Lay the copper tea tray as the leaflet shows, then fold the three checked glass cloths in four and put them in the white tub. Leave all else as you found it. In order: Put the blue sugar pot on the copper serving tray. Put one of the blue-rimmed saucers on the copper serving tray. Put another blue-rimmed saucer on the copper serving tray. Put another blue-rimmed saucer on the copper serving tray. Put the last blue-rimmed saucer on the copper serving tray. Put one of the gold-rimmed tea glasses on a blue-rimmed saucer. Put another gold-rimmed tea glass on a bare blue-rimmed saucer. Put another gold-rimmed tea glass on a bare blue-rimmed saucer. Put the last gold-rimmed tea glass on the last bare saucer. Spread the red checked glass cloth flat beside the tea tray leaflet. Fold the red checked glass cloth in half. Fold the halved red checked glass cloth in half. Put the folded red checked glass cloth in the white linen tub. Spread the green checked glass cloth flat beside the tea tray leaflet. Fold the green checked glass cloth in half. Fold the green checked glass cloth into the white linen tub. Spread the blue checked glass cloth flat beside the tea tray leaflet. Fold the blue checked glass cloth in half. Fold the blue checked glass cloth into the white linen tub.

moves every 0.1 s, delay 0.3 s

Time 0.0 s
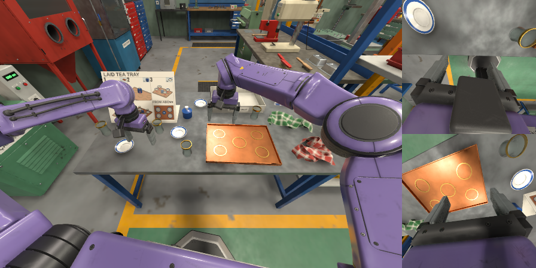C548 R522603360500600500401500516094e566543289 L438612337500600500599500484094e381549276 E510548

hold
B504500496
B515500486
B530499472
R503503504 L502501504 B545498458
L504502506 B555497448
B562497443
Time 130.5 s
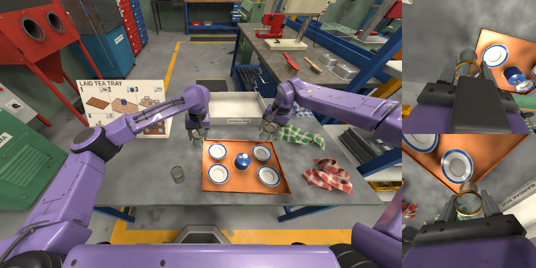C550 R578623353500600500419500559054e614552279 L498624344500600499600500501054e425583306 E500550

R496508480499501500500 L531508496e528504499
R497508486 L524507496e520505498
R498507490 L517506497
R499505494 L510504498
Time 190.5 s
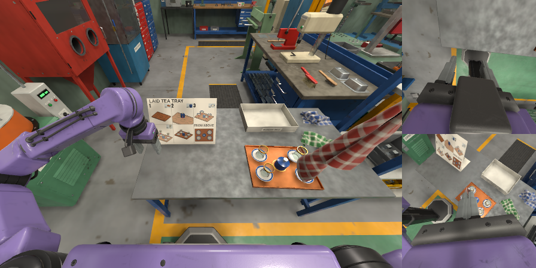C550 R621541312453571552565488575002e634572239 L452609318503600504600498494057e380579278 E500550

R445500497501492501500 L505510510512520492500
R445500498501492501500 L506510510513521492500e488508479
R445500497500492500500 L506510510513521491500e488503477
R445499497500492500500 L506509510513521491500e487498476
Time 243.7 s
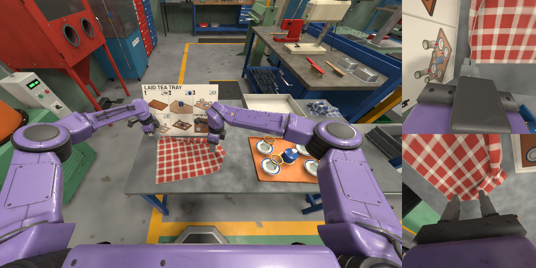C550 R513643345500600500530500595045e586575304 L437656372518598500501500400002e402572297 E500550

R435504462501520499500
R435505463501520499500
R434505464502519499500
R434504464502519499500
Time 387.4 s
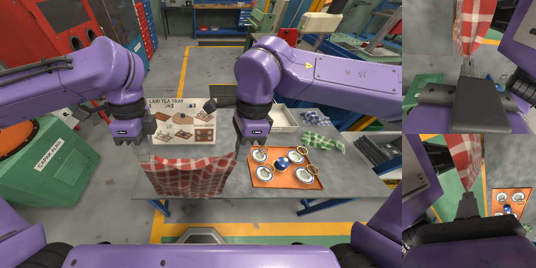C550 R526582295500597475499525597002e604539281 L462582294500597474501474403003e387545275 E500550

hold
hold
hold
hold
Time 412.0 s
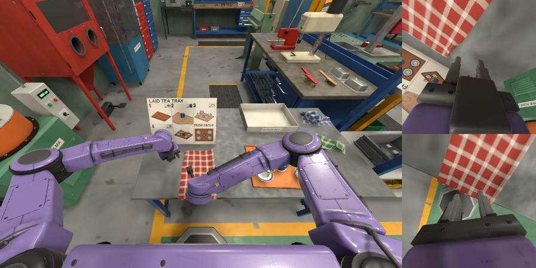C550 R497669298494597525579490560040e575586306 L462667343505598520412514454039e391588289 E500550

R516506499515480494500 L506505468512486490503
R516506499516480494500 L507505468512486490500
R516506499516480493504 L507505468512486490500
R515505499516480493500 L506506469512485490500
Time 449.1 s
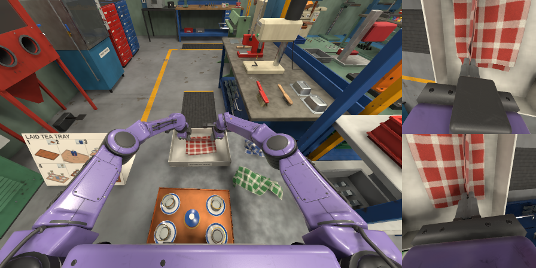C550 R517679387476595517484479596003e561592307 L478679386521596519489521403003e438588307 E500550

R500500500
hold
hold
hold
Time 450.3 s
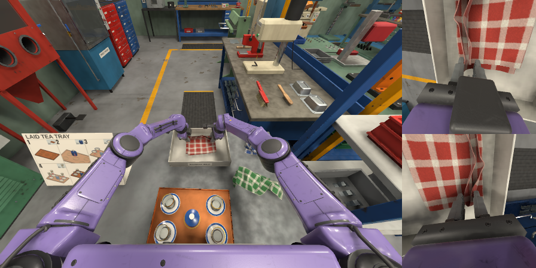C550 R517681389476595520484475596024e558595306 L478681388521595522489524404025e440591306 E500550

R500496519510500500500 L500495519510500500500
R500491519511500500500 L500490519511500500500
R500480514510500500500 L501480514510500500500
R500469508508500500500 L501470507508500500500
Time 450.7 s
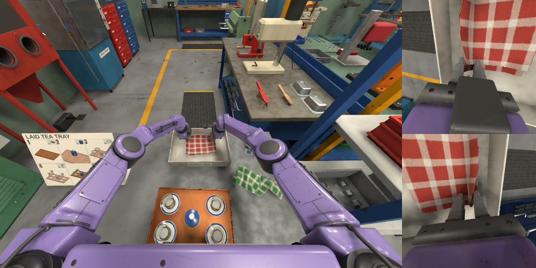C550 R517681392476593526484470594024e557596306 L478681392521594527489530405025e441592306 E500550

R499460497 L501460498e477453504
R500455488 L500455489
R500452478500500501500 L500452478500500500500
R501451470498500501500e534443499 L499450470497500500500
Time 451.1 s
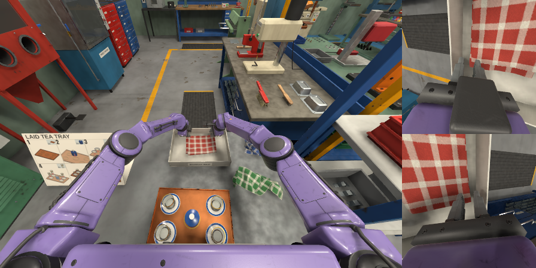C550 R517676396476590535484461591024e560593306 L478676396520591537489539409025e439588306 E500550

R501450465496500500500 L499450464496500500500
R501452463495500500500 L500452463495500500500
R501459467495500500500 L500459467
R500468474496500500500 L500468474496500500500
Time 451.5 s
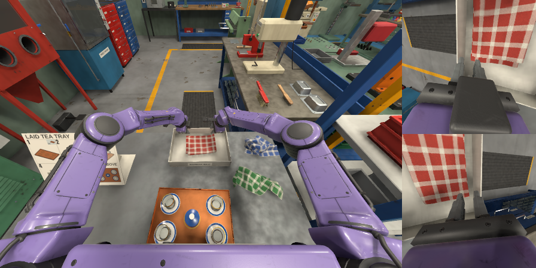C550 R517661391475590536485460590024e571578308 L478661390521591537489540409025e432571307 E500550

R500480483 L500480484
hold
L500496497
hold
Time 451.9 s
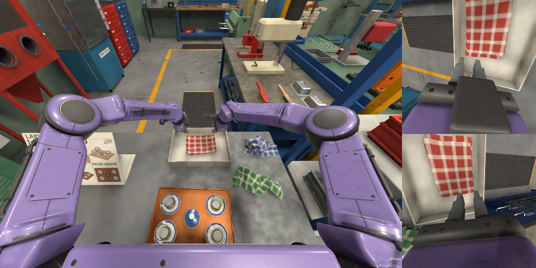C550 R517650383475591533485463592024e578564306 L478650382521592534490537408025e427555304 E500550

hold
hold
B499500496
B495500486
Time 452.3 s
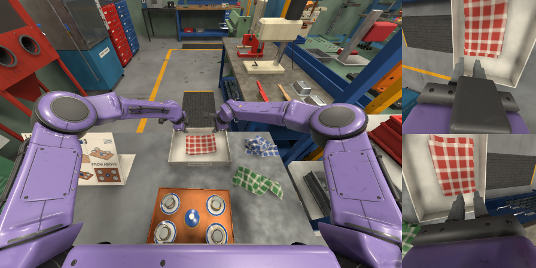C550 R517647380475592531485464592024e580561304 L478647379521592533490535407025e426553302 E500550

B489500470
R502499499 L502499499 B483501453
R504498497 L504498498 B479501439
B476502430
L503499499 B474502426
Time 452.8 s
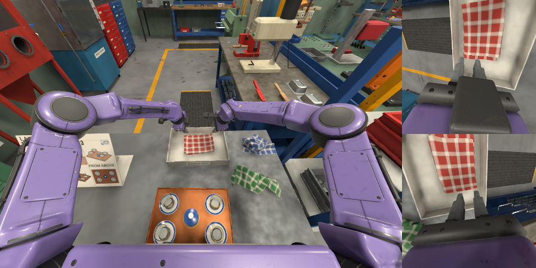C551 R517648380476592531484465592024e580561303 L479648379521592532490535407025e427553301 E500550

R501500500 B473502424
B474502428
B476502433
B480501443
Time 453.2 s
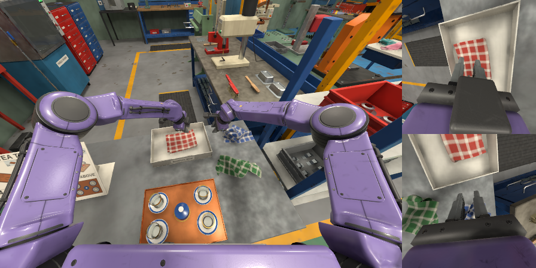C550 R518647380475592531485464592024e579561304 L479647380521592532489535407025e426553303 E500550

R499500500 L499500500 B484501456
R497500501 B490501471
L497501501 B495500486
R496500501 L496501501
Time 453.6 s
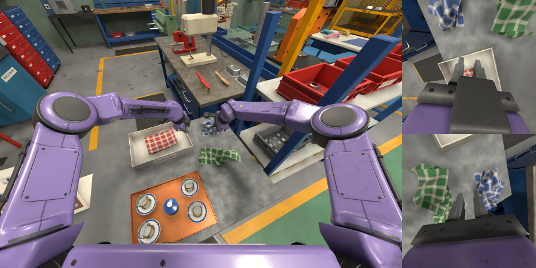C550 R518647380475592532485464592024e580561305 L479647380520592533489535407025e426553303 E500550

R497501502
hold
R500500500
hold
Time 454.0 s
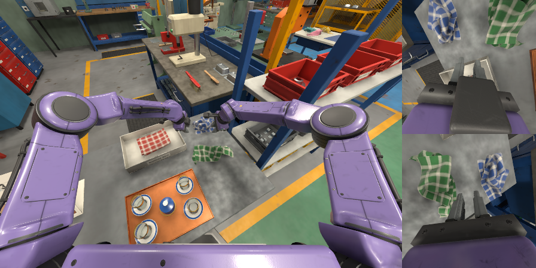C550 R517647380475592531484464592024e580561305 L479647380520592533489535407025e426553303 E500550

hold
hold
hold
R503502498499501499505 L502502497499500501503
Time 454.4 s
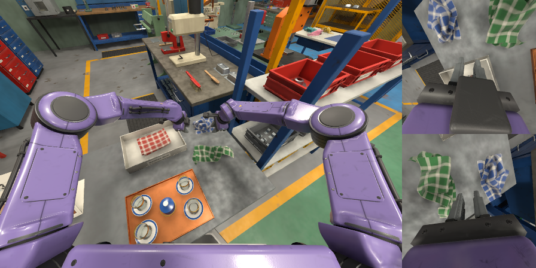C550 R517647380475592531485464592024e579561305 L478647379521592533489535407025e426553303 E500550

R508504495498502499509 L506505493498500502507
R516509490495504497500 L511511486495500503500
R523513486493506496504 L516516480493500504503
R531518482490507494500 L521522473491499506500
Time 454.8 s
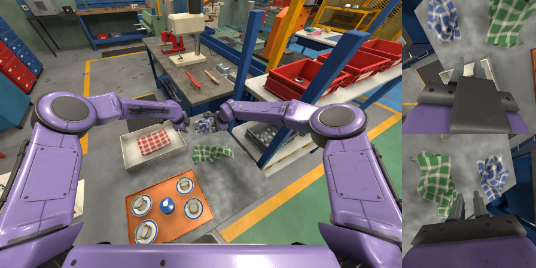C550 R517647380476592531485464592029e580561304 L479647379521592532489535407028e427553302 E500550

R536522479488509493504 L525525468489499507503
R540524476487510493500 L527528465488499508500
R541525474486510492504 L528529464487499508504
R542525474486510492500 L529529463487500508500
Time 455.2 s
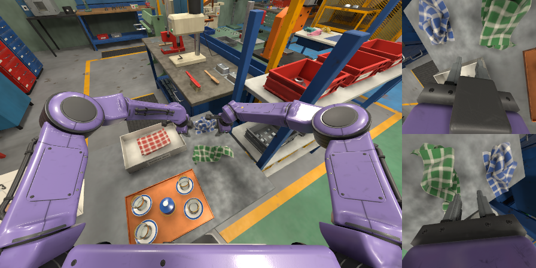C550 R523651377480594527488470595037e581561304 L482651375517595527489529405035e431553303 E500550

R541524474486510492500 L529529463487500508500
R539523476487510493500 L527526465488500507500
R534520478488509493500 L524524469489499507500
R527516483491507495500 L519518475492499505500
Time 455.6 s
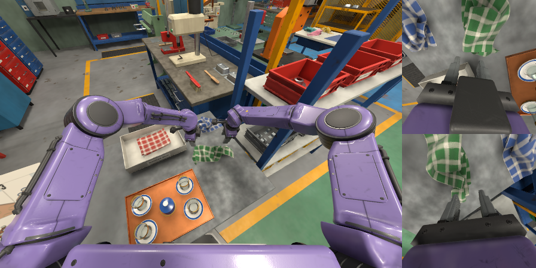C550 R533657371489598517495482598045e584562303 L489659366510598516488518402042e440557305 E500550

R519511487493505496500 L514513482494500504500
R512506492 L508508489
R506503496 L503504494498500501500
hold
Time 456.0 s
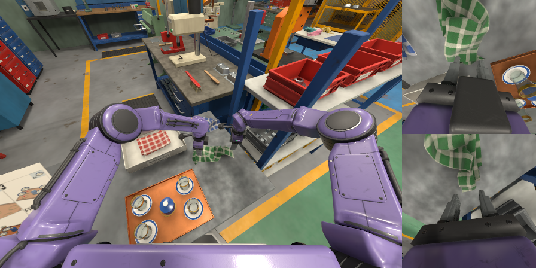C550 R545664364497600505504496600045e586563303 L498667356503600504487504401042e449562305 E500550

hold
L500500500
hold
R500500500500500500503
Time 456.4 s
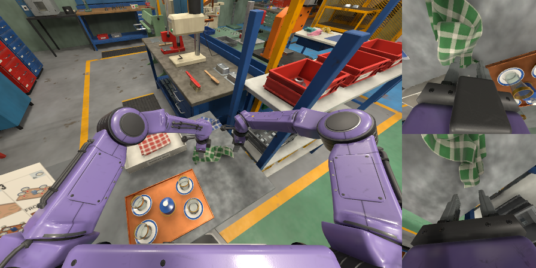C550 R549666361500600500507500600045e587564303 L500669352500600500487500401042e452564305 E500550

R500502499500499500500 L500502500
R499506497500498500505 L500505500
R499512495500495500500 L500510500
R499518493500493500500 L500514500
R499524491500492500500 L500518500
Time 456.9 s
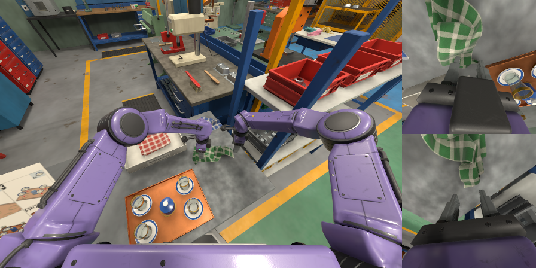C550 R549666361500600500507500600050e586564303 L500669352500600500488500401042e452564305 E500550

R498527491500492500500 L500521500
R498528493500494500500 L500524500
R499528495500495500500e492515505 L500524500
R499528497e492515504 L500524499
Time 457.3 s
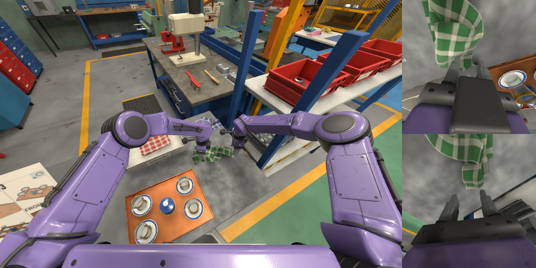C550 R548670360500600500501500600050e586566303 L500673352500600500488500401042e453567306 E500550

R500527498 L500523500
R500524500 L500522500
R500522499 L500520500
R500517500 L500515500
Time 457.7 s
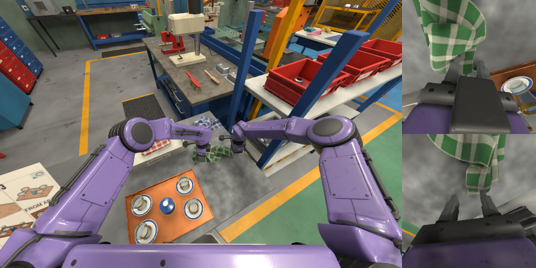C550 R548680358500600500495500600050e585571304 L500681352500600500487500401042e454572306 E500550

R500513500 L500511499
L500506500
hold
hold
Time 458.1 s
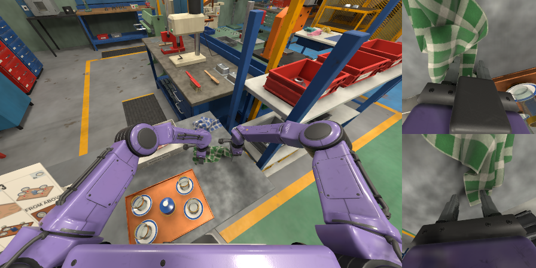C550 R548687358500600500495500600050e583576305 L500687352500600500488500401042e455578306 E500550

L500503500
hold
hold
hold
R500502499499500500490 L500503499499500500491
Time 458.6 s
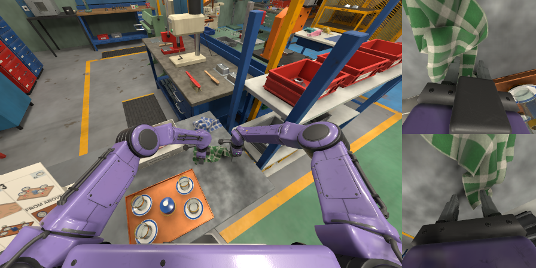C550 R548687358500600501495499600050e583577306 L500687353500600501488501401042e456579306 E500550

hold
hold
hold
R500502499499500499490 L500503499499500500490
L500503499499500500490
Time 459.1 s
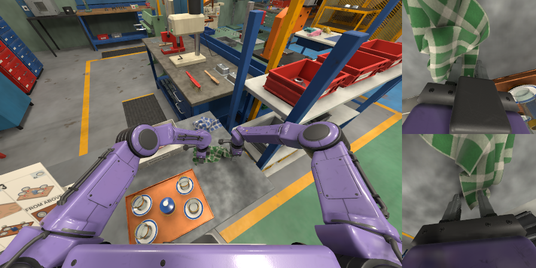C550 R548687358499600501495499600040e583577306 L500687353500600501488501401033e456578306 E500550

R501502500499500499490 L500503499499500500493
hold
hold
L500503499499500500504
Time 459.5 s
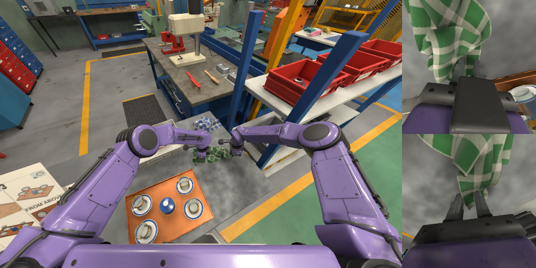C550 R548687358500600501495499600020e583577306 L500687353500600501488501401023e456578306 E500550

hold
hold
hold
hold
hold
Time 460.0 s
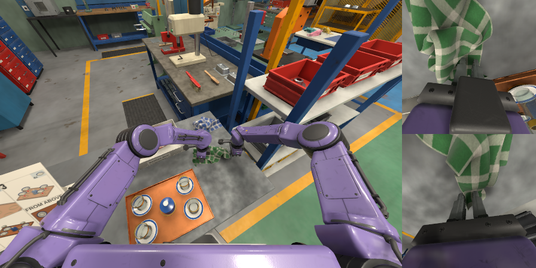C550 R548687358500600500495500600020e583577306 L501687353500600501488501401017e456578306 E500550

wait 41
R501502499500500500490 L499503499499500500492
hold
hold
R500502500499500500497
hold
R500502500499500500505
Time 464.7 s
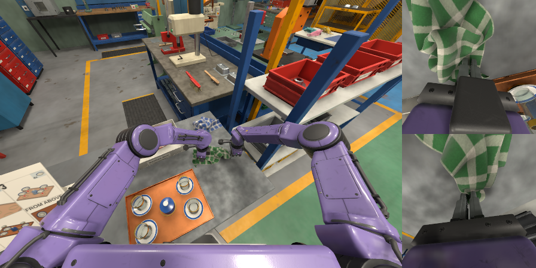C550 R548687358500600501495499600011e583577306 L500687352500600501488501401008e456578306 E500550

hold
hold
hold
hold
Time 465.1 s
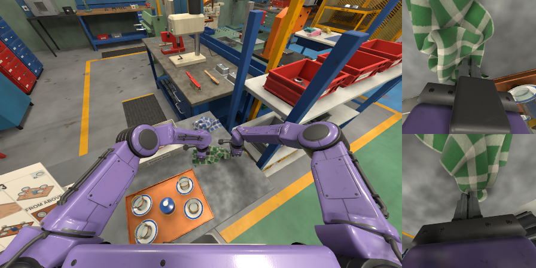C550 R548687358500600500495500600011e583577306 L500687352500600500488500401008e456578306 E500550

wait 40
R500502500500501499495 L500503500499500500495
R500502500500501499495
hold
R500502500500500500500 L500503499
hold
hold
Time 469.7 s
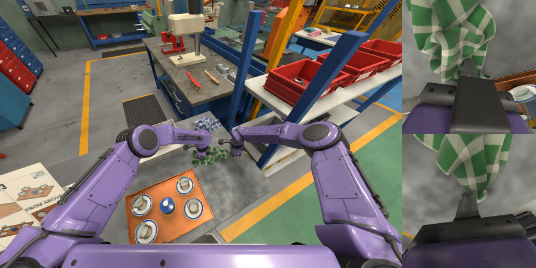C550 R548687358500600500495500600002e583577306 L500687353500600500488500401000e456579306 E500550

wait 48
R500498500 L499498499e493499501
R500493500 L498491498e492491502
R499485500 L496479498
R499475500 L494466498500500500506
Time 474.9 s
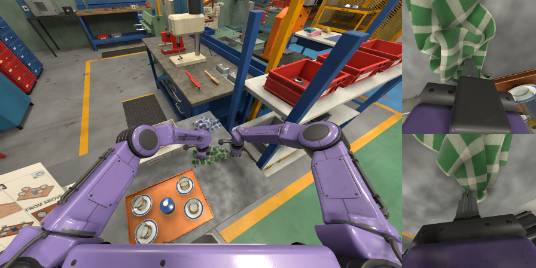C550 R548687358500600501495499600002e583577306 L500687353500600500488500401000e456579306 E500550

R497466499 L491455496
R496458499 L489448494500500500506
R493452498502500500500 L485446492
R491448497503501500500 L481448490500500500504
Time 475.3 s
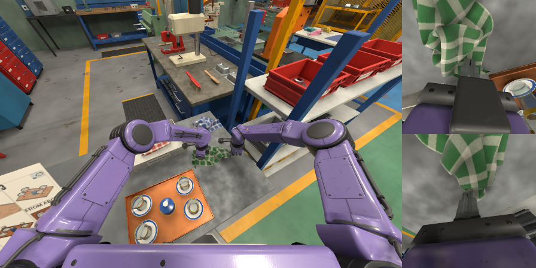C550 R548683357500600500495500600002e584574305 L499681351500600500488500401002e453574306 E500550

R488444495505501500500 L475452486500499500500
R486441493506501500500 L471456483499499500503
R485439492507501500500 L469459481499498500500
R483438492507501500500e504457482 L467461481499498500504e466463484
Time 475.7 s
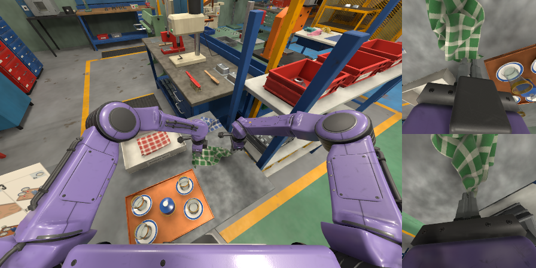C550 R546669357500600503495497600002e586565303 L495666349500600500488500401010e448560305 E500550

R483438492507501500500e502458480 L467462481
R483438493507501500500 L467462481
R483438493508501500500 L467463481499499500500
R484438492508501500500 L467464481499498500504
